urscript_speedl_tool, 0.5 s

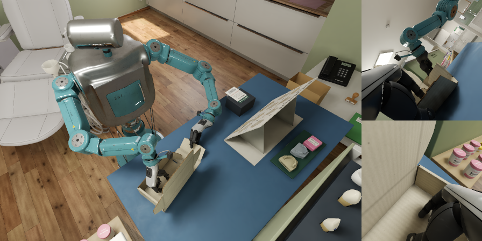R -123 873 356, 43 90 8, -47 30 -83, 21, tips 15 22 124, 15 72 125, 6 43 74. L 14 863 544, -27 73 -63, 50 67 55, 9, tips 15 -29 124, 15 -63 125, 6 -44 74. Base. Camera 898, -5 77 63, 100 6 0

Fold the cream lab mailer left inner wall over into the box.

speedl(in_tool([0.000, 0.000, 0.000, 0.00, 0.00, 0.00]), a=5) # right
rq_move(191) # right
set_thumb([0.000, 0.000, 0.000]) # right
set_index([0.003, 0.000, 0.002]) # right
set_middle([0.000, 0.000, 0.000]) # right
speedl(in_tool([0.000, -0.001, 0.001, 0.00, 0.00, 0.00]), a=5) # left
rq_move(253) # left
set_thumb([0.000, -0.010, 0.001]) # left
set_index([0.003, 0.014, 0.000]) # left
set_middle([0.000, 0.000, 0.000]) # left
set_base([0.000, 0.000, 0.000])
